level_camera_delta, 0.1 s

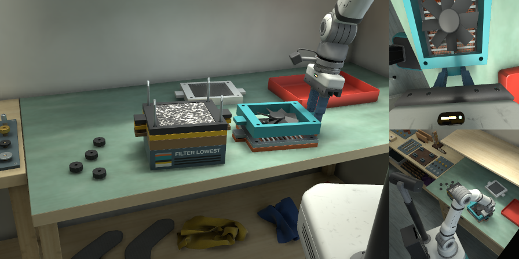R 319 447 997, -11 99 -3, -21 0 98, 32. Camera 1302, 1 45 90, 100 -3 0

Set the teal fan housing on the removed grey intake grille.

R501514500500500500516
